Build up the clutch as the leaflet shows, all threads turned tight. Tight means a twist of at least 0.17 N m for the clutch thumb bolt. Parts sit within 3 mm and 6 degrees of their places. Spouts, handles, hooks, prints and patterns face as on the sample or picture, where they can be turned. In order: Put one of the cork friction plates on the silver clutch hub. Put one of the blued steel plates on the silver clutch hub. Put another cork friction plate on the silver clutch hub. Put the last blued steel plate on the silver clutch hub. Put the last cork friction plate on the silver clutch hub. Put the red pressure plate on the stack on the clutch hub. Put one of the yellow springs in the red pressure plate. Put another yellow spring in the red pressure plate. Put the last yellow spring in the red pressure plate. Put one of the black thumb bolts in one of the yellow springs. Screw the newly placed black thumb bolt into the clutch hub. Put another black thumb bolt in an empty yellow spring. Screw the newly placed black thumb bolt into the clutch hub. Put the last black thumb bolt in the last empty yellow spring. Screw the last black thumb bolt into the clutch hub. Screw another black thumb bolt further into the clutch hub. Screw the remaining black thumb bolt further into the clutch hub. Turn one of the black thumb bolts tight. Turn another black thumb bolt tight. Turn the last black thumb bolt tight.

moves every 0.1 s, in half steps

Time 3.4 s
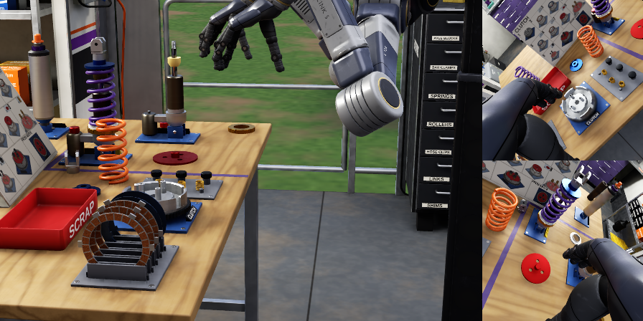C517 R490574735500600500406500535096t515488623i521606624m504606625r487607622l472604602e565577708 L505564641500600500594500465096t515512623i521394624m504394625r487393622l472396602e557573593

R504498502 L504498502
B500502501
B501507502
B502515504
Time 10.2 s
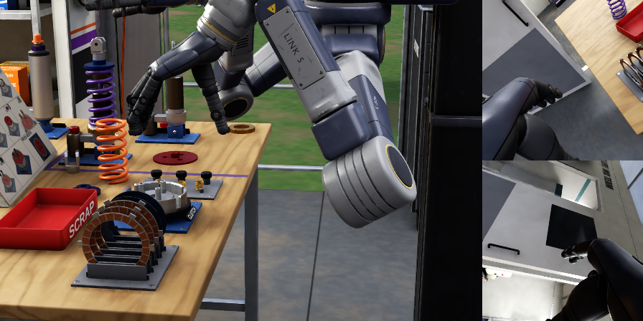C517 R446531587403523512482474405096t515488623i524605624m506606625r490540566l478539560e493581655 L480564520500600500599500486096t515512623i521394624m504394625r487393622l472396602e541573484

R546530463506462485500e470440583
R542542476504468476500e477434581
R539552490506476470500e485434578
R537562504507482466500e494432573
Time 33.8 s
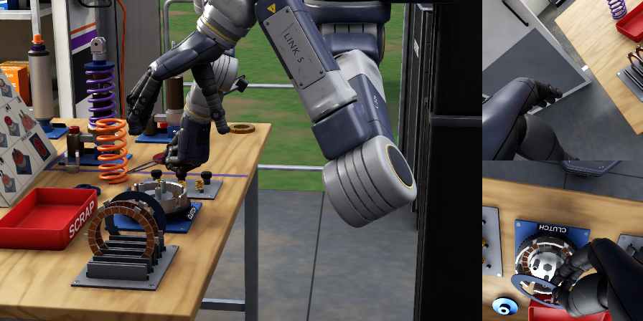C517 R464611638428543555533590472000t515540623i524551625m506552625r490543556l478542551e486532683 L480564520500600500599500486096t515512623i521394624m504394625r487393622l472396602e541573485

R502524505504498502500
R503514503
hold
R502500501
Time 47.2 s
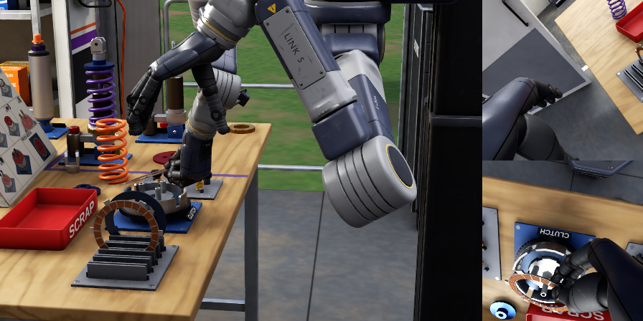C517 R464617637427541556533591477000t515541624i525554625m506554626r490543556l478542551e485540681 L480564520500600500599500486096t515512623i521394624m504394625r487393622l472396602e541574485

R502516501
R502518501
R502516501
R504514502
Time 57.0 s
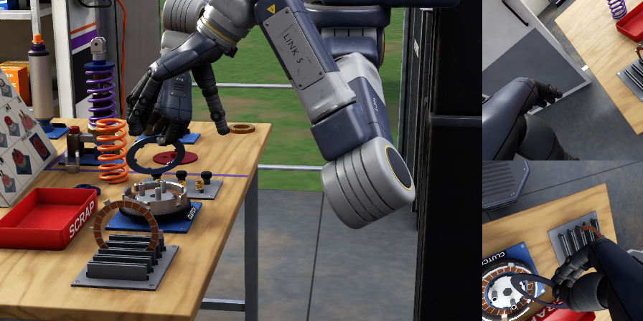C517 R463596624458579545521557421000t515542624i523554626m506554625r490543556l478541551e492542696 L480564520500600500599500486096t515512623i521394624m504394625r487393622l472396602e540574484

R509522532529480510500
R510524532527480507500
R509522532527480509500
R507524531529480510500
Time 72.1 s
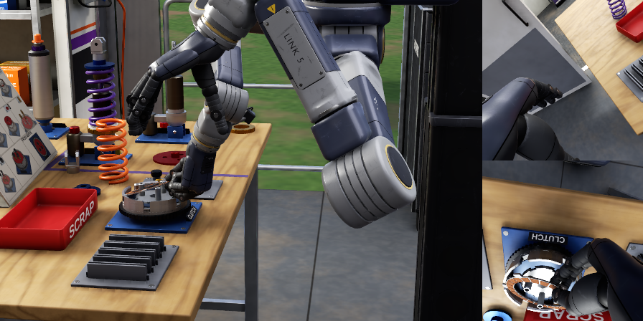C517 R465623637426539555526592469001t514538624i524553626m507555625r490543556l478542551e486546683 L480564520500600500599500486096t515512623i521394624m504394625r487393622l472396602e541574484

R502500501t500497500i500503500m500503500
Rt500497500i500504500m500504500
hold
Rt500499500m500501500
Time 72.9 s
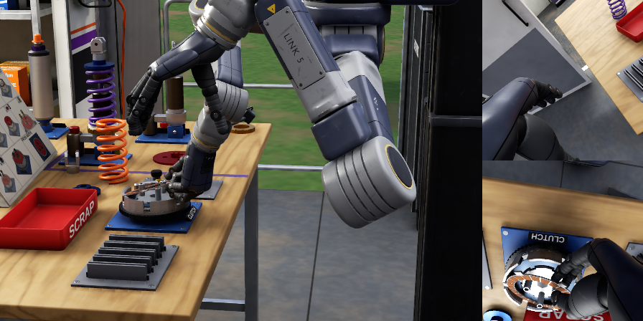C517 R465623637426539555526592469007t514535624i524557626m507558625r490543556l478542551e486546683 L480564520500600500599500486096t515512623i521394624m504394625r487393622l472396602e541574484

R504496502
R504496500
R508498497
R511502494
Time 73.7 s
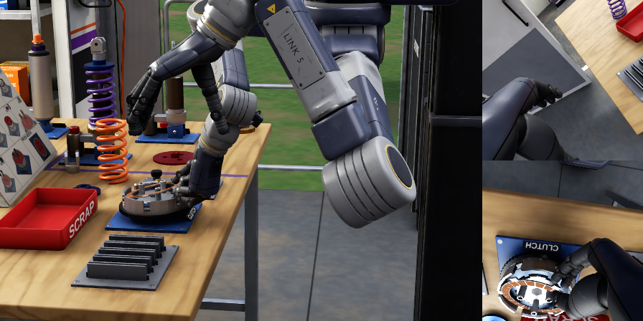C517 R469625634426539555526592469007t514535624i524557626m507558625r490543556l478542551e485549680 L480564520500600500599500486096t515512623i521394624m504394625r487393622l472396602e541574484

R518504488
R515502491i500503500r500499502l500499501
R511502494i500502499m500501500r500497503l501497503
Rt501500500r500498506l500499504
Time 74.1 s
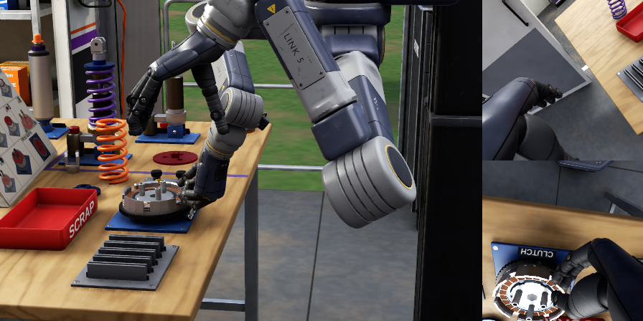C517 R472625632426539555526592469008t514535624i524559626m507558625r490541558l478540553e485550678 L480564520500600500599500486096t515512623i521394624m504394625r487393622l472396602e541574484

R504500500m500501501r500499504l500499503
Rr500500503l501499506
Rr500500502
R501498503t500499500r500500502
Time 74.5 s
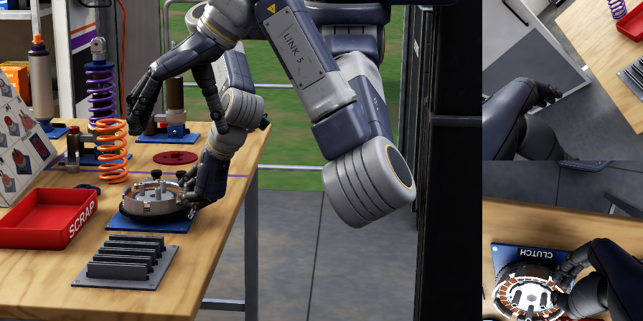C517 R472626632426539555526592469008t515535624i524559625m507558625r490540563l479539559e485551677 L480564520500600500599500486096t515512623i521394624m504394625r487393622l472396602e541574484

R502492501497502501500r500500502
R503482499493506501500r500500502
R503468497491512501500r500500502e501486507
R503456497489516500500r500500502e501476513
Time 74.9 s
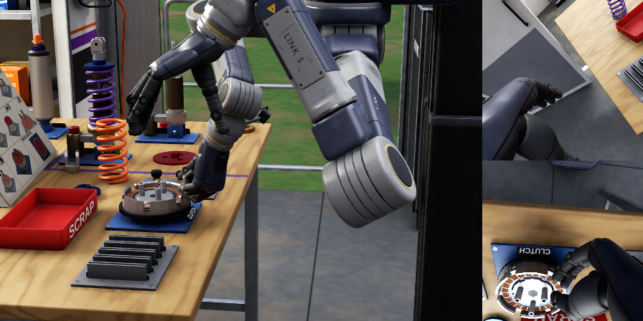C517 R472620631429542557523590463009t515534624i524559625m507558625r490540565l479539559e485549679 L480564520500600500599500486096t515512623i521394624m504394625r487393622l472396602e541574484

R500446494485518500500i500499500
R497440492484522502500
R492436494483524504500
R487438495481522503500
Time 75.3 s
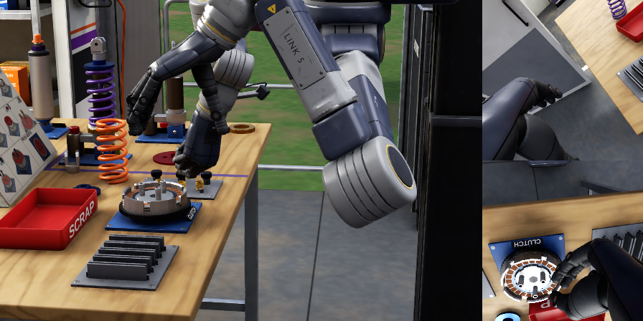C517 R471607629438549562515584448009t515534624i524558625m507558625r490540566l479539559e486544683 L480564520500600500599500486096t515512623i521394624m504394625r487393622l472396602e541574485

R487444495484520502500
R491452496487518501500
R493466497491512501500
R496478498496508500500
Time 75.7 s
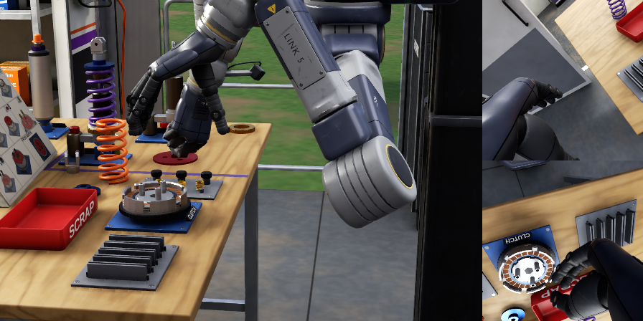C517 R469599628446554564508579440009t515534624i524558625m507558625r490540566l479539559e487542686 L480564520500600500599500486096t515512623i521394624m504394625r487393622l472396602e541574485

R499490502
hold
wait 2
Rt500499501i500503501m499500499
Rt499489502i499514503m499493493
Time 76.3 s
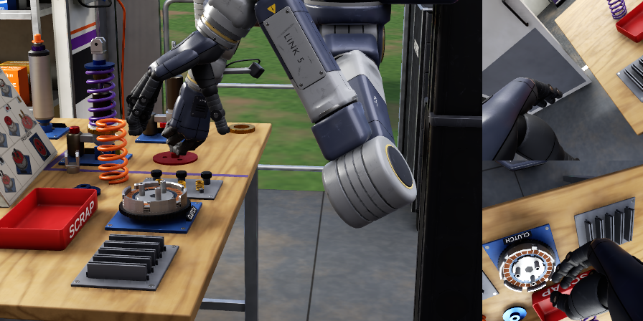C517 R469598628446554564508579440009t515534624i524559625m507558625r490540566l479539559e487542686 L480564520500600500599500486096t515512623i521394624m504394625r487393622l472396602e541574484

Rt500473503i499530503m498483475
Rt500461500i492539499m499486460
Rt501464496i493533495m500493459
Ri494519495m501500476
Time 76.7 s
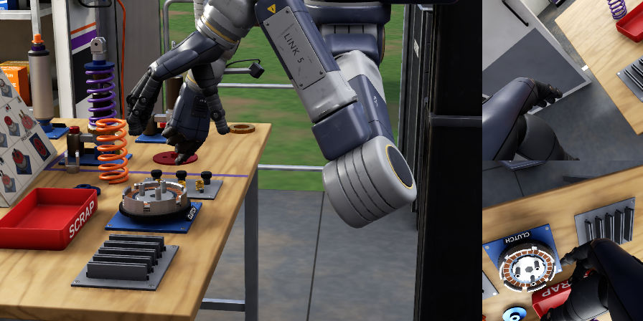C517 R469598628446554564508579440056t515499626i518598626m505542586r490540566l479539559e487542686 L480564520500600500599500486096t515512623i521394624m504394625r487393622l472396602e541574484

Ri497508497m501500491
Rm501501496
R502498501
hold
hold
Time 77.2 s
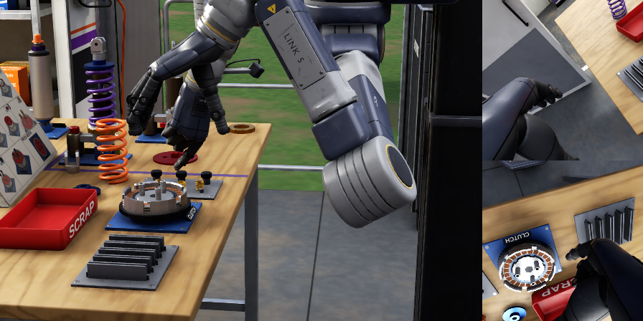C517 R469598628446554564508579440071t515488623i515606623m506544574r490540566l479539559e487541686 L480564520500600500599500486096t515512623i521394624m504394625r487393622l472396602e541574485

R501500507497504501500t500512502i500487502e503492510
R500502515495508502500t500518502i500481502e507494514
R500504526491514505500e515508528
R499506534489522506500t500511500i500487500e519512538
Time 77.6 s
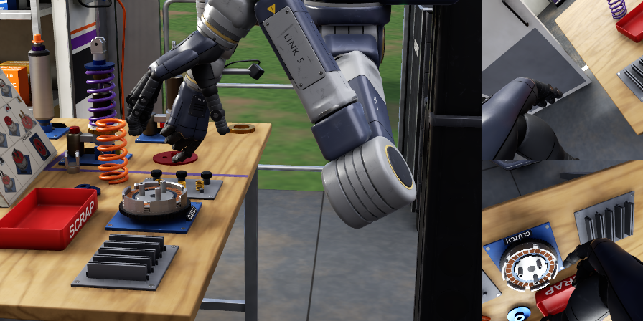C517 R468598631449556566502577436048t515503625i515589625m506544574r490540566l479539559e489541689 L480564520500600500599500486096t515512623i521394624m504394625r487393622l472396602e541573485

R498506542488526508500t500511500i500488500
R495508548485530509500t500513500i500488500
R495508550483532510500t500511500i500490500
R495508550485532511500t500509500i500495500
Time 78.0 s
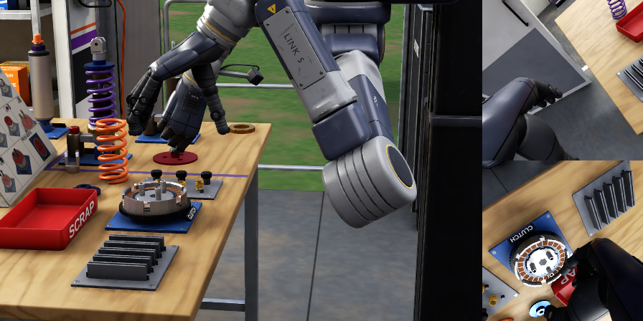C517 R467600641461560569483569430028t515517625i515575625m506544574r490540566l479539559e495545700 L480564520500600500599500486096t515512623i521394624m504394625r487393622l472396602e541574485

R497508550485530509500t500499500i500497500
R496508552484530508500t501507498i501489498m500500498r500500498l500501499
R494508552484530508500t500501500i500499500m500500501r500500501l500501500
R495508550485532509500t500510498i500492498m500500499r500500499l500500499e545510542
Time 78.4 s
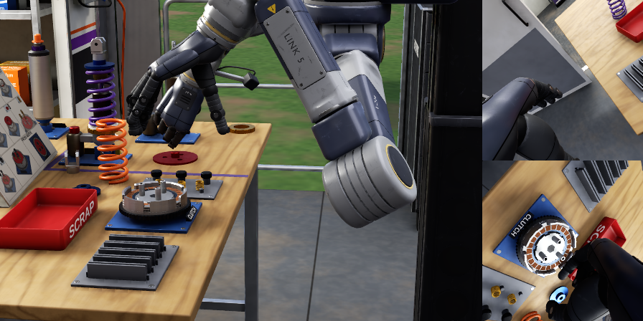C517 R466603652473567569461559429018t516522624i516567624m506544573r490540565l479539559e505549710 L480564520500600500599500486096t515512623i521394624m504394625r487393622l472396602e541574485

R495508550485532511500t499499501i499505501m500500501r500500501l500500501
R496508552485530509500
R496508552485530509500t500496501
R497508550485532509500
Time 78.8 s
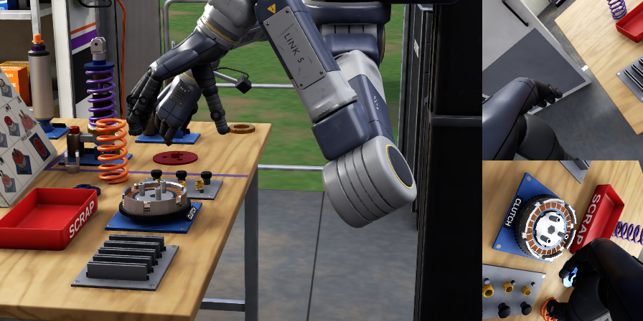C517 R465605663485573566441547434021t515522625i515571625m506544574r490540566l479539560e517552718 L480564520500600500599500486096t515512623i521394624m504394625r487393622l472396602e541574485

R495508550485532511500
R494508552485530511500
R496508552484530508500
R496508552484532508500
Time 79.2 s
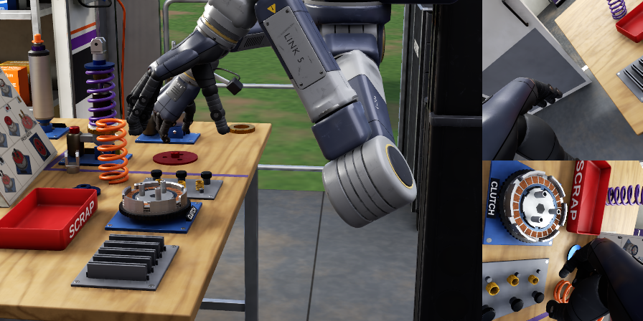C517 R464607674495580559424535446021t515521625i515572625m506544574r490540566l479539560e529558723 L480564520500600500599500486096t515512623i521394624m504394625r487393622l472396602e541574485

R496506552485532509500e549516513
R497508550485530509500e547514511
R497508550485530509500
R496508552485532511500
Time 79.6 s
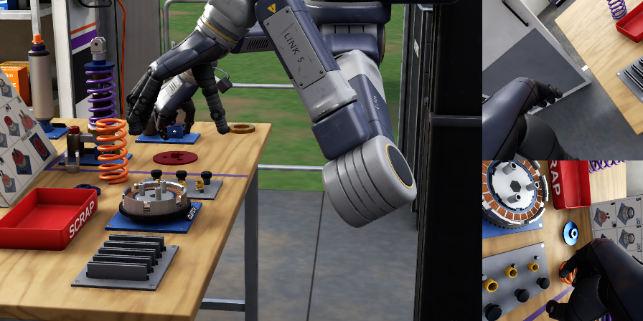C517 R463609685502587550410524462021t515521625i515572625m506544574r490540566l479539560e540562726 L480564520500600500599500486096t515512623i521394624m504394625r487393622l472396602e541574484

R496508552485532511500
R496508552484530508500
R496508552485530509500
R498508551485532509500
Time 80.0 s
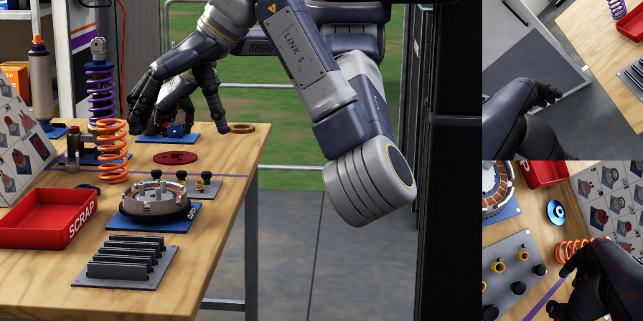C517 R462611697506592538402514483021t515521625i515572625m506544574r490540566l479539560e549567725 L480564520500600500599500486096t515512623i521394624m504394625r487393622l472396602e541574484

R498508551485532509500e530518495
R496508552485530509500e528514496
R496508552485530509500e525518493
R498508551483532510500e521518491
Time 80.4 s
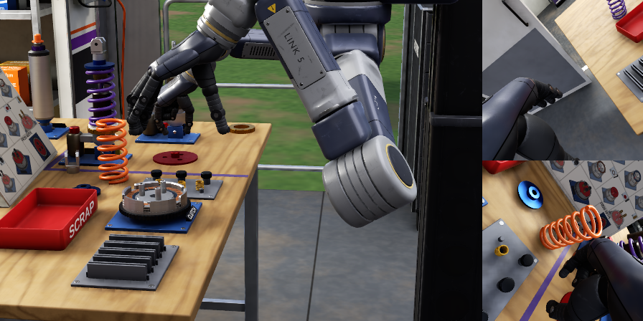C517 R461614708508597525400506506021t515521625i515572625m506544574r490540566l479539560e555571724 L480564520500600500599500486096t515512623i521394624m504394625r487393622l472396602e541574485

R498508551485532509500e519520491
R498510551485530509500e515522489
R498508551485532509500e513518490
R498510551485532509500e510516491
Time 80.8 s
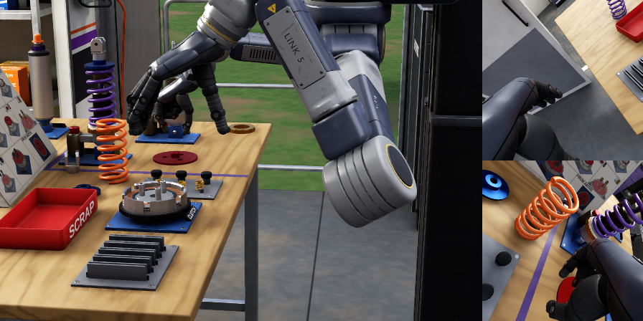C517 R460616719505599511404502529021t515521625i515572625m506544574r490540566l479539560e559576722 L480564521500600500599500486096t515512623i521394624m504394625r487393622l472396602e541574484

R498510553485528509500
R498514553488524508500
R498518553491518505500
R497524555494512504500
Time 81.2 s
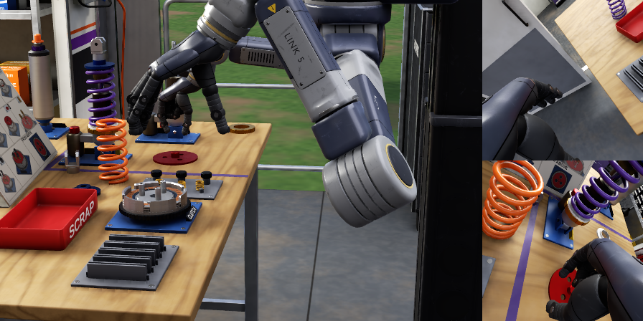C517 R459619730501600501411501546021t515521625i515572625m506544574r490540566l479539560e560579720 L480564521500600500599500486096t515512623i521394624m504394625r487393622l472396602e541574484

R496530557
R496534557500502500500e493498501
R496534557502502501500e490496503
R496534557e488498502
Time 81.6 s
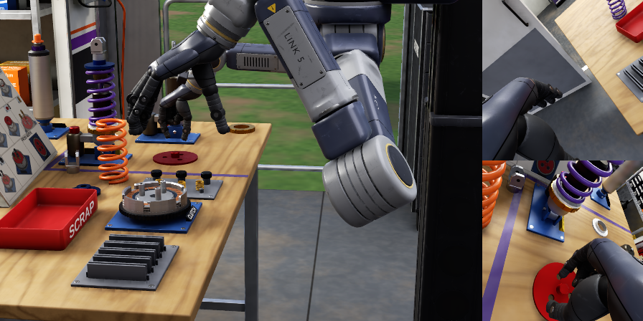C517 R457627743500600499413500549021t515521625i515572625m506544574r490540566l479539560e558579720 L480564521500600500599500486096t515512623i521394624m504394625r487393622l472396602e541574484

R498530551
R500524543
R499518530
R499510517
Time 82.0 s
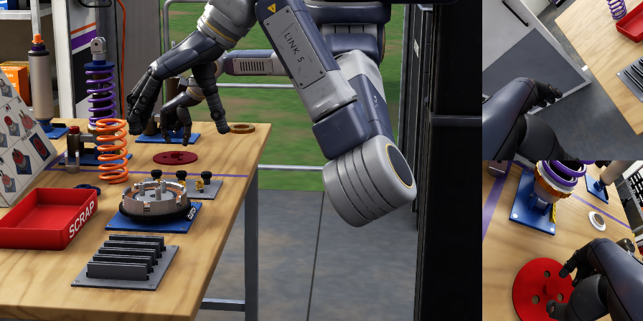C517 R457633753500600500413500549021t515521625i515572625m506544574r490540566l479539560e555579720 L480564521500600500599500486096t515512623i521394624m504394625r487393622l472396602e541574484

R501504509
hold
hold
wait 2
R501498498
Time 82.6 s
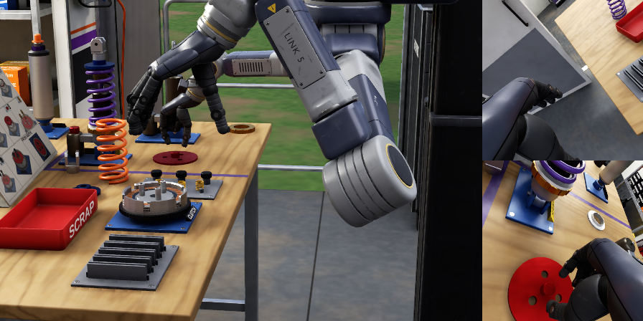C517 R456633754500600500413500549021t515521625i515572625m506544574r490540566l479539560e555579720 L480564521500600500599500486096t515512623i521394624m504394625r487393622l472396602e541574484

R502498496
hold
hold
hold
R500502500
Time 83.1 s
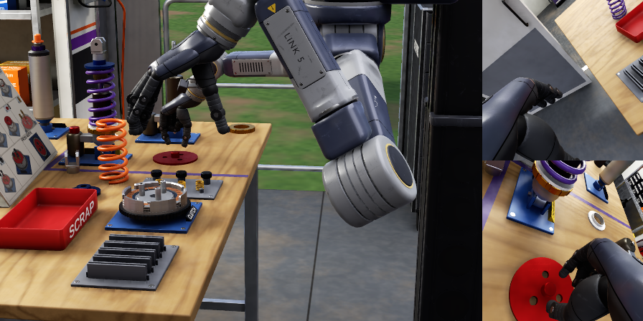C517 R456633754500600500413500549021t515521625i515572625m506544574r490540566l479539560e555579720 L480564521500600500599500486096t515512623i521394624m504394625r487393622l472396602e541574484

R500504500
R501508498
R503512499
R502518501
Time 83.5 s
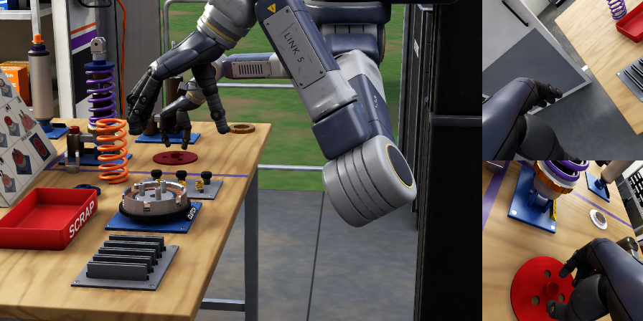C517 R456636753500600500413500549021t515521625i515572625m506544574r490540566l479539560e555580719 L480564521500600500599500486096t515512623i521394624m504394625r487393622l472396602e541574484

R500520500
R501518498
R501514498
R503510499
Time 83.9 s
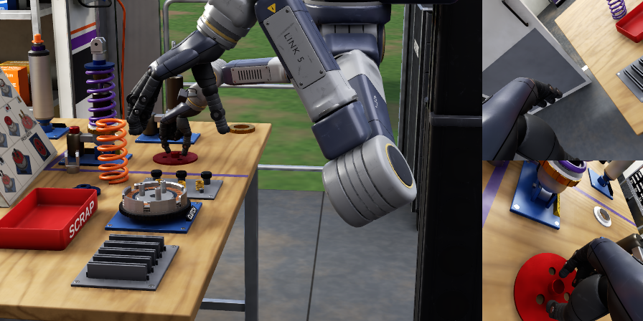C517 R456640754500600500413500549021t515521625i515572625m506544574r490540566l479539560e554581718 L480564521500600500599500486096t515512623i521394624m504394625r487393622l472396602e541574484

R503506499
hold
hold
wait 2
R500496500t500506500i500496500
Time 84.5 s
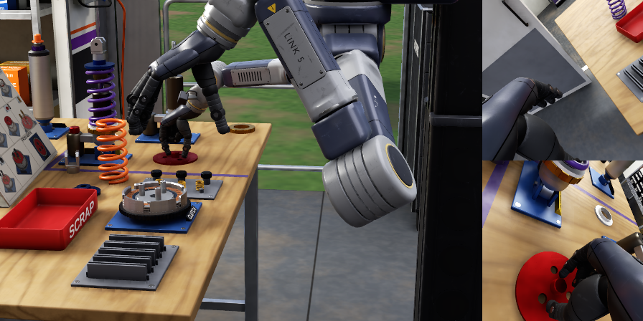C517 R456641753500600500413500549021t515521625i515572625m506544574r490540566l479539560e554582718 L480564521500600500599500486096t515512623i521394624m504394625r487393622l472396602e541574484

Rt500507500i500495500
R502498501t500507500i500495500
Rt500506500i500495500
Rt500505500i500495500
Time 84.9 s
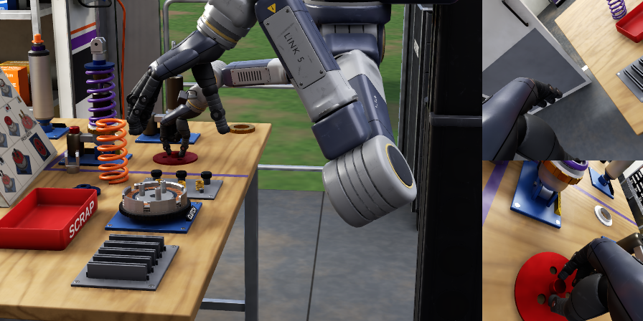C517 R456640754500600500413500549010t515530625i515566626m506544574r490540566l479539560e554582718 L480564521500600500599500486096t515512623i521394624m504394625r487393622l472396602e541574484

Rt500505500i500497500
Rt500505500i500500499
Rt500504498i501494498
Rt500508497i501489497m500500497r500500497l500500498
Rt501512496i502484496l501500497
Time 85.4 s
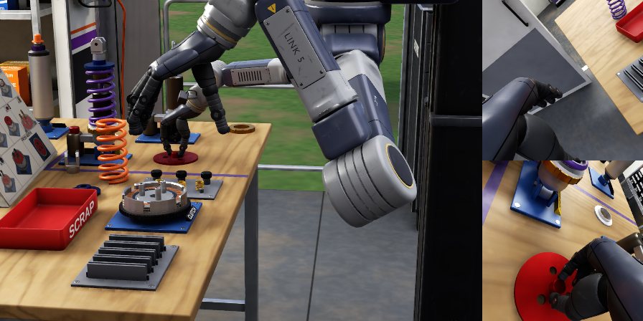C517 R456641754500600500413500549007t515532624i515564625m506544573r490540565l479539559e554582718 L480564521500600500599500486096t515512623i521394624m504394625r487393622l472396602e541574484

Ri502486496m500500497r500500497
R501492498t501513496m500500497r500500497l501501497
R501484498i502488497m500500497r500500497
R502468494500502500500m500500497l500500498e504486510
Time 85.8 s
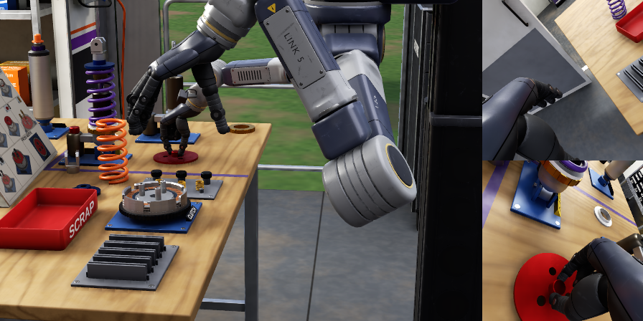C517 R456639754500600500413500549007t515532624i516563625m507544569r490540561l479540556e554581718 L480564521500600500599500486096t515512623i521394624m504394625r487393622l472396602e541574484

R502452484m500500497r500500497l500500498e508482512
R501436470500502500500e509482510
R501426461500504500500i502487496m500500497r500501497l500501498e509482510
R501430446500504500500e507486509
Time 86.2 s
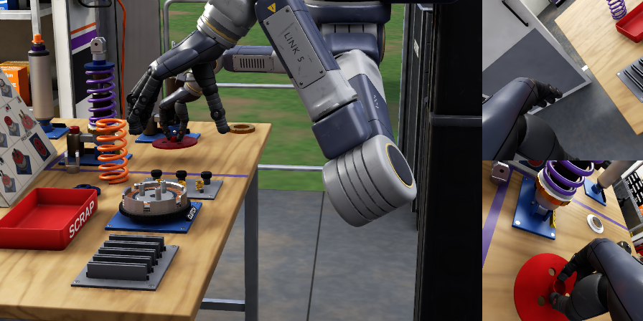C517 R456627748500600500414500551007t515532624i516564626m507544566r490541558l479540553e556578721 L480564521500600500599500486096t515512623i521394624m504394625r487393622l472396602e541574484

R500442433500504500500m500500497l500501498e502490505
R500462420m500501498r499501499e498500499
R501478409500502500500e493508495
R499490402498504499500e488514493
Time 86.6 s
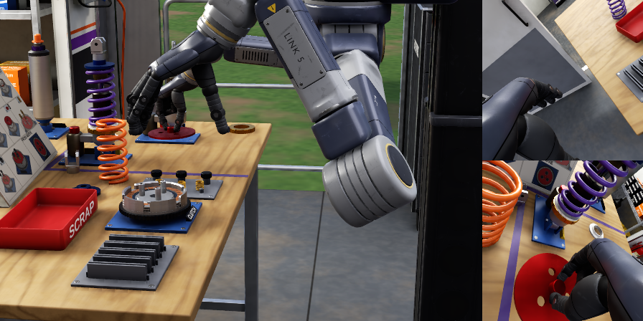C517 R456618731500600500415500553007t515532624i516564626m507545563r490542557l478541552e557578721 L480564521500600500599500486096t515512623i521394624m504394625r487393622l472396602e541574484

R498496400498504499500t502512496r500501499e480518490
R499498398500504500500e475518487
R501498399e469518487
R501498399500502500500e462516487
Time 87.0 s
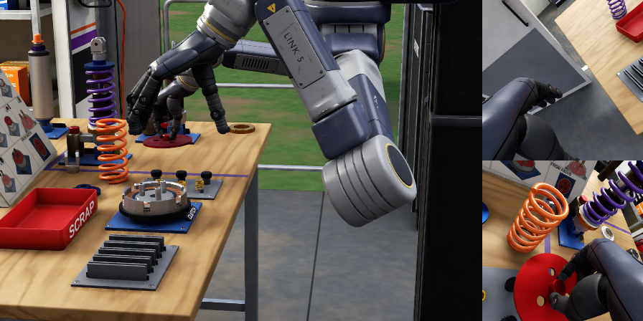C517 R455617708500600500417500556007t516532624i516563626m507545563r490542556l478541551e552582718 L480564521500600500599500486096t515512623i521394624m504394625r487393622l472396602e541574484

R501498399500504500500e455514484
R499498398e447514481
R500498400498502499500e442514478
R500498400498504499500e437514474
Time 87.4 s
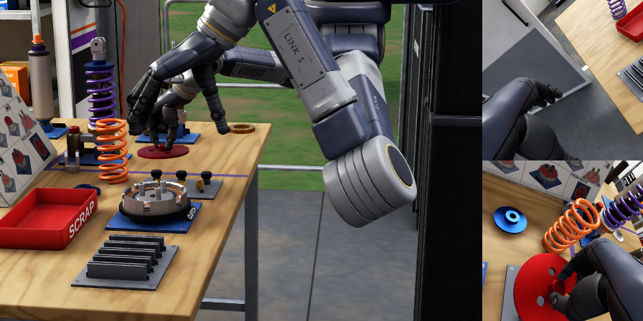C517 R455617686500600500418500558007t516532624i516563626m507545563r490542556l478541551e541585714 L480564520500600500599500486096t515512623i521394624m504394625r487393622l472396602e541574484

R501498399500504500500e431510467
R501498399e429508462
R500498400500502500500e429508456
R499500407500504500500e432508450
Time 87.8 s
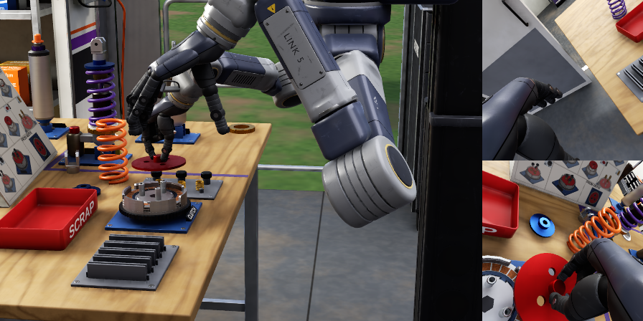C517 R455617664500600500420500560007t516532624i516563626m507545563r490542556l478541551e526587706 L480564520500600500599500486096t515512623i521394624m504394625r487393622l472396602e541574484

R500502416e440506452
R500504431e455504458
R502506449e469502466
R502504468e481502479
